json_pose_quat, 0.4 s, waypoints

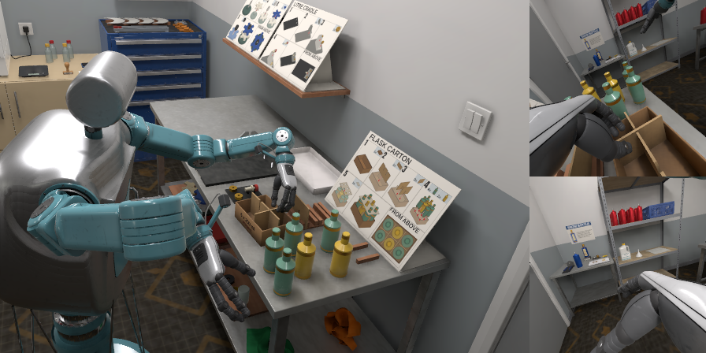R 456 -308 221, 77 -15 -61, -19 -98 0, 96, tips 15 -12 123, 21 106 124, 4 106 125. L 585 205 92, -27 -21 -94, -44 89 -7, 21, tips 15 -29 125, 21 -65 126, 4 -65 126. Base. Camera 387 -973 872, 11 86 -49, 99 -8 8
{"right": {"position": [0.456, -0.308, 0.221], "rotation": [0.043, 0.894, -0.084, 0.437], "gripper": 0.096, "thumb": [0.015, -0.012, 0.123], "index": [0.021, 0.106, 0.124], "middle": [0.004, 0.106, 0.125]}, "left": {"position": [0.585, 0.205, 0.092], "rotation": [0.157, 0.218, -0.960, 0.074], "gripper": 0.021, "thumb": [0.015, -0.029, 0.125], "index": [0.021, -0.065, 0.126], "middle": [0.004, -0.065, 0.126]}, "base": [0.000, 0.000, 0.000]}

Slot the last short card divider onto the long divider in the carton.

{"left": {"position": [0.595, 0.215, 0.109], "rotation": [0.151, 0.342, -0.923, 0.086], "gripper": 0.038, "thumb": [0.015, -0.020, 0.125], "index": [0.021, -0.073, 0.126], "middle": [0.004, -0.073, 0.126]}}
